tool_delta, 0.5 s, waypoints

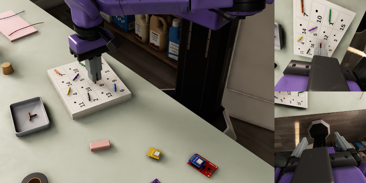R -90 362 936, 0 100 0, -74 0 68, 94. L -114 532 686, 0 100 0, 82 0 57, 4. Camera 579, 0 65 76, 100 1 0

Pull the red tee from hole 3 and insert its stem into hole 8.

R500500500 L500500511500500500496
